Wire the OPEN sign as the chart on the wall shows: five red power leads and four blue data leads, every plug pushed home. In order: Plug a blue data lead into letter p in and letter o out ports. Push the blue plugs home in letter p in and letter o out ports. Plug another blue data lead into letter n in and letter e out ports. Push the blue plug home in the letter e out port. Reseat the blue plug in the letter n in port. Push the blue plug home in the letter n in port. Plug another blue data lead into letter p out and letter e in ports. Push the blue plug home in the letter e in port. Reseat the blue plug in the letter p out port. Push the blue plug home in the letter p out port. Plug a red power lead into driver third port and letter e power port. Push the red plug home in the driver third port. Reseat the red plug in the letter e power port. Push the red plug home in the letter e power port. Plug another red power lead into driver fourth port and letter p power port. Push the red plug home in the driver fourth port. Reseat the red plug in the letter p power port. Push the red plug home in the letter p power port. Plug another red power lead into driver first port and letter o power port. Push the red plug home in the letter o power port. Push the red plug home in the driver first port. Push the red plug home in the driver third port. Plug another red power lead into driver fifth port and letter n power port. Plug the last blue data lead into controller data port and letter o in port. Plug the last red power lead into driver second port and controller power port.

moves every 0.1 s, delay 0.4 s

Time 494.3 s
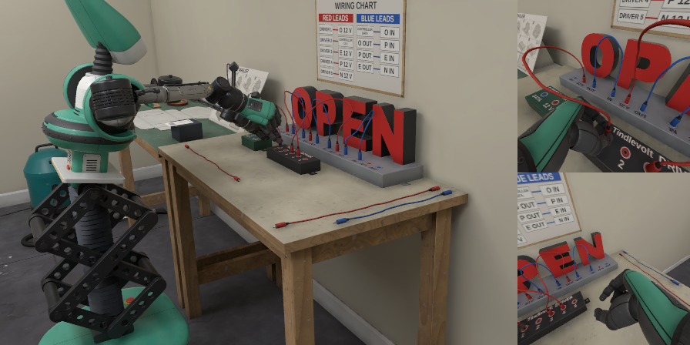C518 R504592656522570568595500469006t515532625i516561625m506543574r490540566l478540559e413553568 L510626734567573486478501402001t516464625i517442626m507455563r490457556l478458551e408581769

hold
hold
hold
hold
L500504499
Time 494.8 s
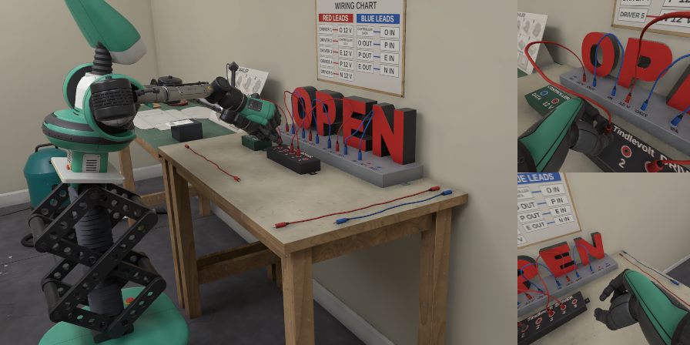C518 R504592656522570568595500469006t515532625i516561625m506543574r490540566l478540559e413553568 L510627734567573486478501402001t518464625i517442626m507455563r490457556l478458551e408582769

R500500500 L500505499
L499505498
L499505498
L499505499t499486495i501516494
L499505500
hold
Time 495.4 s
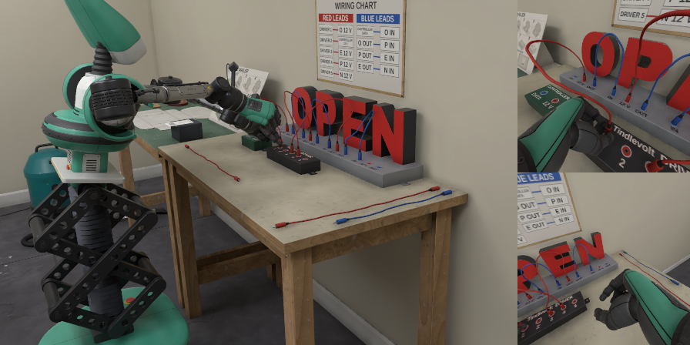C518 R504592656522570568595500469006t515532625i516561625m506543574r490540566l478540559e413553568 L509628733567573486478501402000t519464625i517442626m507455563r490457556l478458551e408582769

L501505500
L501505499
Lt498486495
hold
hold
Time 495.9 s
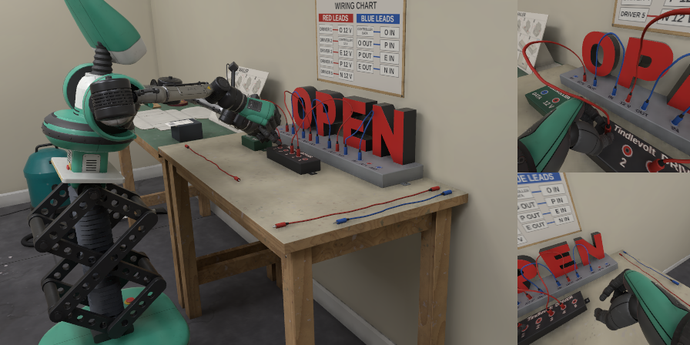C518 R504592656522570568595500469006t515532625i516561625m506543574r490540566l478540559e413553568 L509628734567573486478502402000t519464624i516443626m507455563r490457556l478458551e408582769

L500505497t497486495
hold
L500506497
Lt496487496
L500506497
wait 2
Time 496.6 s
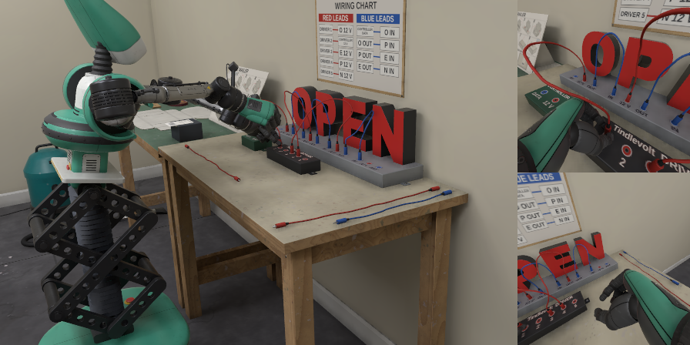C518 R504592656522570568595500469006t515532625i516561625m506543574r490540566l478540559e413553568 L509628734567573486478502402000t518464624i516442626m507455563r490457556l478458551e408582769

hold
hold
Lt498478491i505524489r500500501
Lt500468485i507533482
Lt500468484
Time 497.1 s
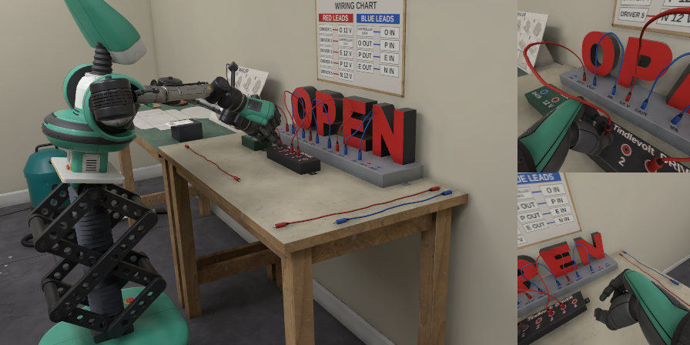C518 R504592656522570568595500469006t515532625i516561625m506543574r490540566l478540559e413553568 L509628733567573486478502402001t517464625i516443626m507455563r490457556l478458551e408582769

Lr500500499
Li507533481
Lt499469485
hold
hold
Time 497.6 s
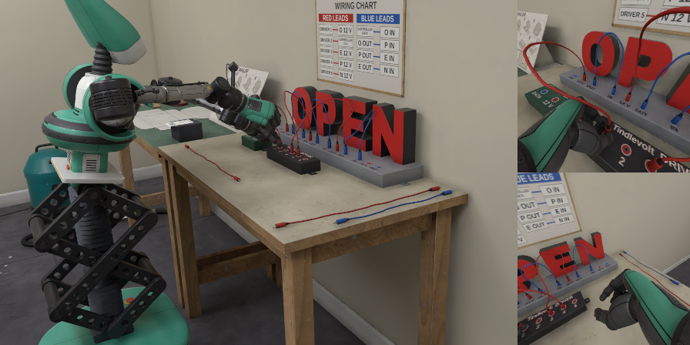C518 R504592656522570568595500469006t515532625i516561625m506543574r490540566l478540559e413553568 L509628733567573486478502402000t517463624i516443626m507455563r490457557l478458551e408582769

L500507499
L500509499
L500510499
L500512499
L500513499
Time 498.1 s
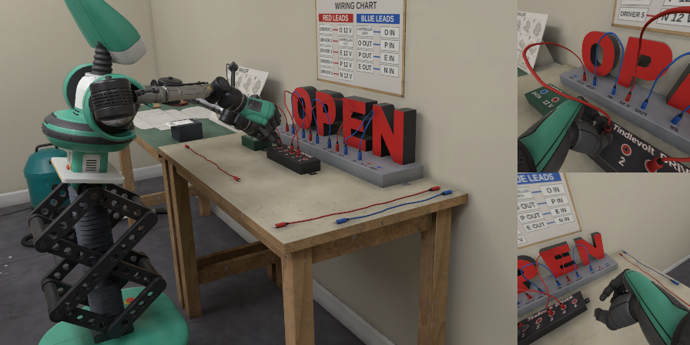C518 R504592656522570568595500469006t515532625i516561625m506543574r490540566l478540559e413553568 L509628733567573486478502402000t517464624i516443625m507455563r490457556l478458551e408582769

L500511499
L500511499
hold
Lt502468484i506532483
hold
